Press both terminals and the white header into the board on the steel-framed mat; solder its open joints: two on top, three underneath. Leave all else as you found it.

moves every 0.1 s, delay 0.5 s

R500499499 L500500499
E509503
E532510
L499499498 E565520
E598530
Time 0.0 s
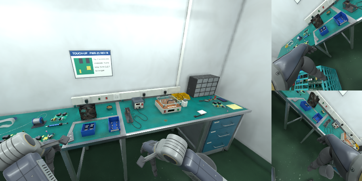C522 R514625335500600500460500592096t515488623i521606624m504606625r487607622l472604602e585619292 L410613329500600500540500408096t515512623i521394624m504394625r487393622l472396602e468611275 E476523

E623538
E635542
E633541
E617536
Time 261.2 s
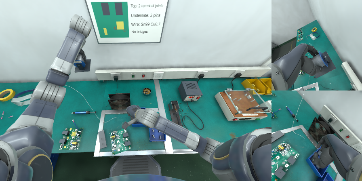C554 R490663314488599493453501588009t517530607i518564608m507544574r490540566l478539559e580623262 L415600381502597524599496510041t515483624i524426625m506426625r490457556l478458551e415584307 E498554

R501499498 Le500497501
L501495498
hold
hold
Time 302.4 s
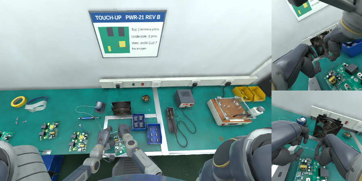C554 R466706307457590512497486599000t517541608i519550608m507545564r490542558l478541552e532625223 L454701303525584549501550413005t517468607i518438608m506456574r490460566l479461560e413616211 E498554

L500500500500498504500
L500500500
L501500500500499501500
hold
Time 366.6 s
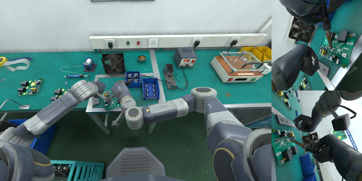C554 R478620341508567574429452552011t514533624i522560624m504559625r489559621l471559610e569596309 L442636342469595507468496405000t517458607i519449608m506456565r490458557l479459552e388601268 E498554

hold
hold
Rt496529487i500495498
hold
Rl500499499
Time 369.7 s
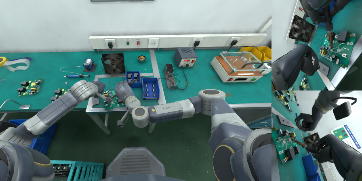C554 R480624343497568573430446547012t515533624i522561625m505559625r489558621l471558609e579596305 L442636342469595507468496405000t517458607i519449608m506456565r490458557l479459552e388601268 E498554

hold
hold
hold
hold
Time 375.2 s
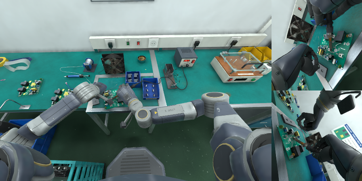C554 R481629343494568573431445546011t516535624i521562625m503559625r488557621l472557609e580597303 L443638342469595507468496405000t517458607i519449608m506456565r490458557l479459552e389602267 E498554

R502494499
R504492500
R506493500
R504495500t494528487m502484492r500497499
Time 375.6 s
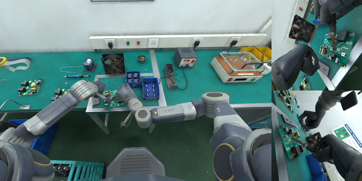C554 R481629343494568573431445546011t516535624i521562625m503559625r488557621l472557609e580597303 L442636342469595507468496405000t517458607i519449608m506456565r490458557l479459552e388601267 E498554

hold
hold
hold
hold
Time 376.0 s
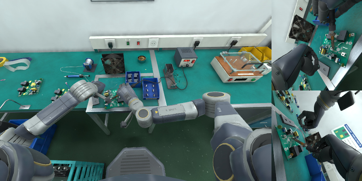C554 R482627343494568573431445546011t516534624i521562625m503559625r488557621l472557609e582596303 L442636342469595507468496405000t517458607i519449608m506456565r490458557l479459552e388601267 E498554

hold
hold
R501500497500502501500 L501500502500503500500
R500501494500505502500 L502500505500505500500e496493504
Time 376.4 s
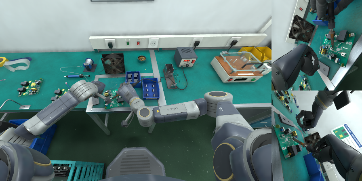C554 R483627343494568573430445546011t515534624i521562625m502559625r487558621l472557609e582596303 L442636342469595507468496405000t517458607i519449608m506456565r490458557l479459552e388601267 E498554

R499501493500506502500 L501500506500506500500e496493504
R500502493500506502500 L501500505500505500500
R500502493500506502500 L501500502501503500500
R500501493500506501500
R500501493500507501500e488509498 L501499499500500500500
R500501494501507502500
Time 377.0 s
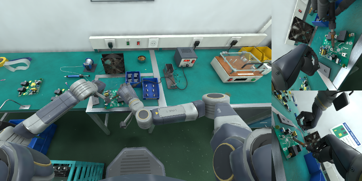C554 R483627341497568573435443550011t515534624i521562625m502559625r487558621l472557609e580599302 L443636344469595508462496408000t517458607i519449608m506456565r490458557l479459552e387599268 E498554

R500502494500506502500
R501502494500505501500 L500500499
R501500496
Rt494528487m503484491l499500500
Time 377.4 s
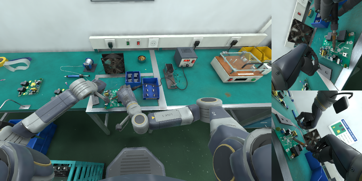C554 R483628339502569573441442556011t515534624i521562625m502559625r487558621l472557609e575604300 L443636345469595510459496409000t517458607i519449608m506456565r490458557l479459552e387599268 E498554

hold
hold
Rm498486493
hold
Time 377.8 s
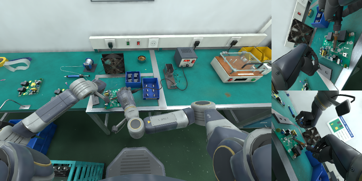C554 R483629337506568573446441560011t515534624i521562625m502559625r487558621l472557609e572607299 L443636345470595509460496409000t517458607i519449608m506456565r490458557l479459552e387599268 E498554

hold
R500499499500502500500i500494498m501485492l501500500 L501498498
R499499500500505500500 L502498497
R498499500500506500500 L501498497
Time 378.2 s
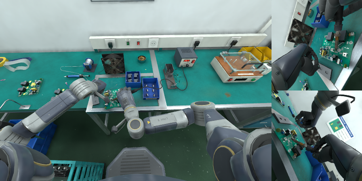C554 R483629337506568573446441560012t515534624i521561625m506560625r487558621l471557609e572607299 L443636345470595509460496409000t517458607i519449608m506456565r490458557l479459552e387599268 E498554

R498500499500505500500
R500500499500503500500
hold
R501499499t496529487l501498500
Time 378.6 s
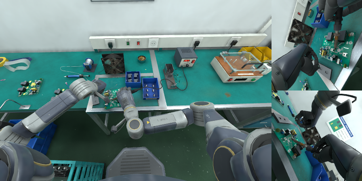C554 R483629337509568572448441562012t514534624i521561625m504560625r487558621l471558609e570609298 L443636345469595509460496409000t517458607i519449608m506456565r490458557l479459552e387599268 E498554

hold
hold
hold
hold
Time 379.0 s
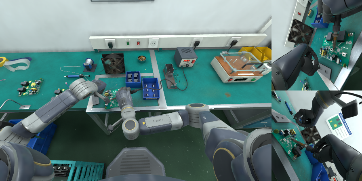C554 R482629337512569572452441565012t514534624i521561625m504560625r487558621l472558609e567610298 L443636344470595509460496409000t517458607i519449608m506456565r490458557l479459552e387599268 E498554

R499500498 L502502499
R498502497 L503504499
R499502498t497529487l500500499 L502504500
R500502499 L502502500
hold
L501500499
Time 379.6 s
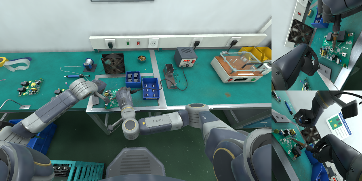C554 R482629337512569572451441565012t514534624i521561625m504560625r487558621l472557609e566611298 L443636345469595509460496409000t517458607i519449608m506456565r490458557l479459552e387599268 E498554

hold
hold
hold
hold
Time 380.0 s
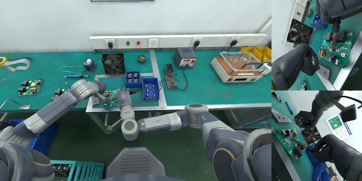C554 R481630337512569572451441565012t514534624i521561625m504560625r487558621l472558609e566611297 L444638345470595509459496409000t517458607i519449608m506456565r490458557l479459552e388600268 E498554

hold
L500499499
Rt498529487r501496499l500499500
hold
L500499500
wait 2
L501500499
L502500499
L502501499
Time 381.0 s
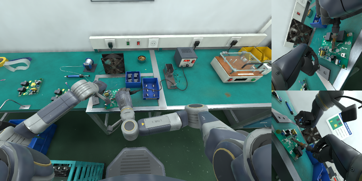C554 R481630337512569572451441565012t515534624i521561625m504560625r488558622l471558609e566611297 L444638345470595509460496409000t517458607i519449608m506456565r490458557l479459552e388600268 E498554

Rt499529487l501498500
L501501498
hold
L502500499
R501500499
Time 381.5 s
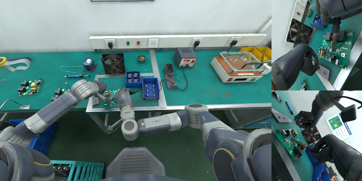C554 R481630337512569572451441565012t515534624i521561625m504560625r488558622l471557609e566611297 L444638345470595509459496409000t517458607i519449608m506456565r490458557l479459552e388600268 E498554

hold
L501500499
hold
hold
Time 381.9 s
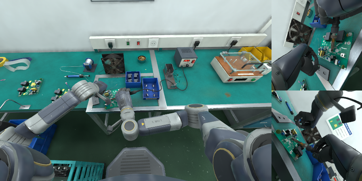C554 R481630337512569572451441565012t515534624i521561625m505560625r488558622l472557609e566611297 L444638345469595509460496409000t517458607i519449608m506456565r490458557l479459552e388600268 E498554

hold
L501500498
R500499499 L502500498
hold
hold
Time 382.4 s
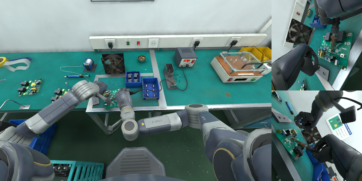C554 R482630337512569572451441565012t515534624i521562625m505560625r488558622l472556609e566611297 L444639345470595509460496409000t516458607i519449608m506456565r490458557l479459552e388600268 E498554

hold
L500499499
L498496500
L497493500
L496492500
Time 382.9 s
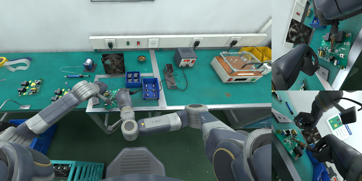C554 R481630337512569572451441565012t515534624i521562625m505560625r488558622l472556609e566611297 L444639344470595509460496409000t516458607i519449608m506456565r490458557l479459552e388601268 E498554

L497493500
hold
R501499499
R502497499
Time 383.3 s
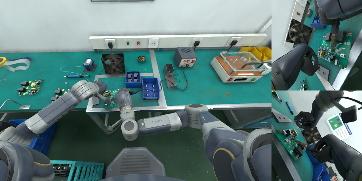C554 R481630337512569572451441565012t515534624i521562625m505560625r488558622l472556609e566611297 L444637344470595509459496409000t516458607i519449608m506456565r490458557l479459552e388600268 E498554

R503494499
R504493499
R506493499
hold
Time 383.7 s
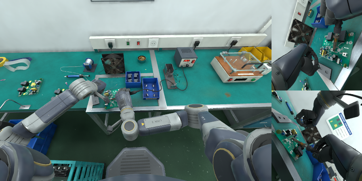C554 R481630337512569572451441565012t515534624i521562625m505560625r488558622l472556609e566611297 L443636345470595509460496409000t516458607i519449608m506456565r490458557l479459552e387599268 E498554

R502498499
L500499499
hold
hold
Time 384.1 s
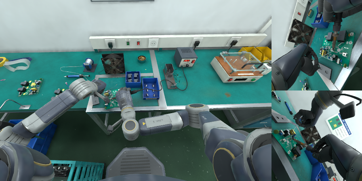C554 R483628337512569572451441565012t515534624i521562625m505560625r488558622l472556609e567610297 L443636345470595509460496409000t516458607i519449608m506456565r490458557l479459552e387599268 E498554

hold
hold
R500501500500498499500 L501501499
R499503501500496499500 L500503498
R499503501500496499500
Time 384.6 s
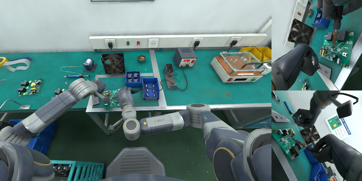C554 R483628337512569572451441565012t515534624i521562625m505560625r488558622l472556609e568610297 L443636345470595509460496409000t516458607i519449608m506456565r490458557l479459552e387599268 E498554

R500502501500496499500
hold
R500499500t500529487i500494499m500486493r500496499
L501500499
hold
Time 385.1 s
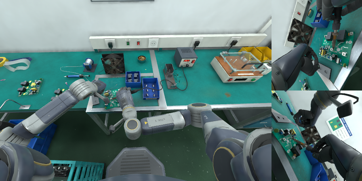C554 R483629337510569572448442563012t515534624i521562625m505560625r488558622l472556609e569609298 L442637344469595509460496409000t516458607i519449608m506456565r490458557l479459552e387600267 E498554

hold
Rt499528487i500493497m502485492r501495498
hold
hold
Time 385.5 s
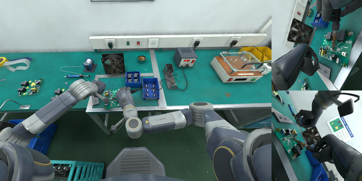C554 R482629338509569572446442561012t516534624i521562625m503560625r487557622l472556609e570609298 L443637344469595509460496409000t516458607i519449608m506456565r490458557l479459552e387600267 E498554

R501500499t497528487l500502500
hold
hold
R501499497
R502499495
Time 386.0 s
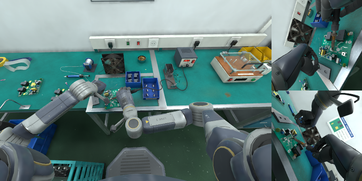C554 R482629338509569572446442561011t517535624i520562625m506560625r488557622l472556609e570608298 L443637344470595509460496409000t516458607i519449608m506456565r490458557l479459552e387600267 E498554

R503499494
R503499495e502498502
R502499496
hold
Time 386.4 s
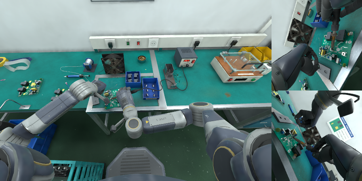C554 R482629338509569572446442561011t517535624i520562625m506560625r488557622l472558609e570609298 L443637344470595509460496409000t516458607i519449608m506456565r490458557l479459552e387600267 E498554

hold
hold
hold
hold
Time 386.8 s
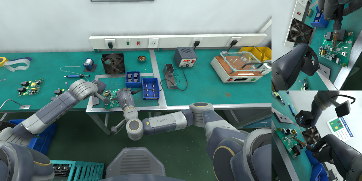C554 R483629336509569572446442561011t517535624i520562625m506560625r488557622l472558609e571608298 L443637344470595509460496409000t516458607i519449608m506456565r490458557l479459552e387600267 E498554

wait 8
R501501500
R500502501
R500502502
R500502501t496528487m499485492l501499500
hold
hold
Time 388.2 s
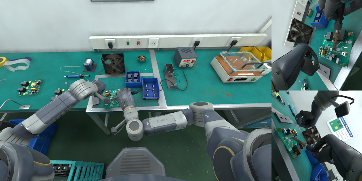C554 R483629336509569572446442561011t517535624i520562625m506560625r488557622l472558609e571608298 L443637344470595509460496409000t516458607i519449608m506456565r490458557l479459552e387600267 E498554

hold
hold
hold
R500501500 L501501499
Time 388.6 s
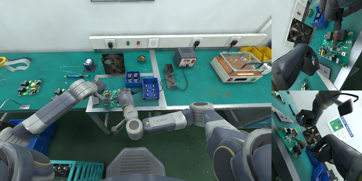C554 R483630336509569572446442561011t517535624i520563625m505560625r488557622l473557609e571608298 L443637344470595509460496409000t516458607i519449608m506456565r490458557l479459552e387600267 E498554

R500502501 L502502499
R500502500t495527488 L502503499
L502503499
R500500499
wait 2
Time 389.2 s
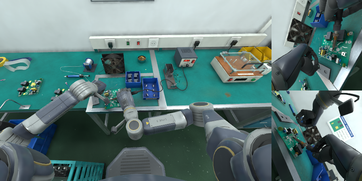C554 R483631337509569572446442561011t516535624i520562625m505560625r488557622l473557609e571608298 L443637344470595509460496409000t516458607i519449608m506456565r490458557l479459552e387600267 E498554

hold
hold
R501500499
L501499498
hold
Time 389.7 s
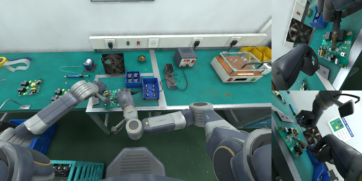C554 R483631337509569572446442561012t516534624i520562625m505560625r488557622l473557609e570609298 L443638344470595509460496409000t516458607i519449608m506456565r490458557l479459552e388600267 E498554

R501499499
L501500499
L502501499
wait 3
L501500499
R500499500 L502501499
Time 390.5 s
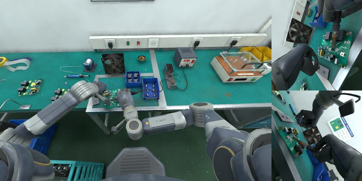C554 R483631337509569572446442561012t516534624i520562625m505560625r488557622l473557609e571609298 L443639344469595509460496409000t516458607i519449608m506456565r490458557l479459552e388601267 E498554

L502501499
hold
hold
L501500499
hold
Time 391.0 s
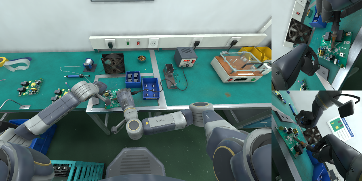C554 R483631337509569572446442561012t516534624i520562625m505560625r488557622l473557609e570609298 L444639344470595509460496409000t516458607i519449608m506456565r490458557l479459552e388601267 E498554

hold
Rt494527488r501495498
hold
hold
R500500498 L500498499
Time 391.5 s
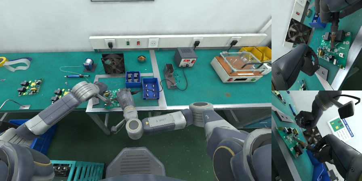C554 R483631337509569572446442561012t516534624i520562625m505560625r488557622l473557609e570609298 L444639344470595509460496409000t516458607i519449608m506456565r490458557l479459552e388601267 E498554

L499498500
hold
hold
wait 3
L501500499
